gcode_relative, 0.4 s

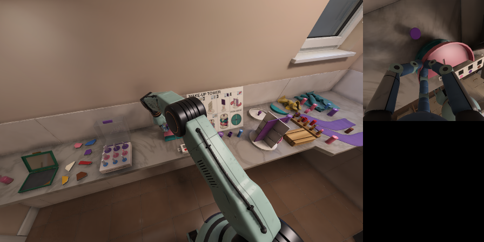R 613 156 70, -1 -29 -96, -75 -63 20, 0, tips 0 -11 146, 6 3 147, -4 4 145. Base. Head -14 44. Camera 48 190 685, 70 -17 -70, -24 -97 0

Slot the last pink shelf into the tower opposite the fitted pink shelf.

G91 G1 X-51.2 Y-3.9 Z61.2 A0.0 B-0.7 C7.0 S28.5
M100 (thumb) 0.0 6.9 -6.0
M100 (index) -8.0 -3.7 -9.9
M100 (middle) 7.7 -4.8 -9.0
